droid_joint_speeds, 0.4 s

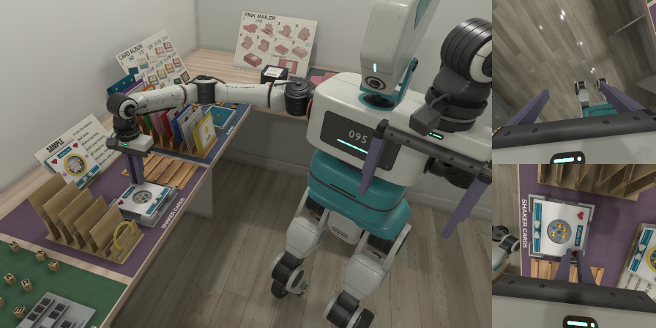R joints 73 67 -59 73 -101 102 -20, 481 -523 901, 0 0 -100, 39 -92 0, 15. L joints 156 27 -125 80 -36 104 -139, 399 187 1218, 0 0 -100, 0 -100 0, 128. Torso joints 310. Base. Camera 874 231 1603, -61 -49 -62, -65 75 4

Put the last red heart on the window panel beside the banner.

[-0.03, 0.00, -0.01, 0.00, 0.00, -0.03, 0.02, 0.77, 0.00, 0.00, 0.00, 0.00, 0.00, 0.00, 0.00, 0.00, 0.000, 0.000, 0.000, 0.000]
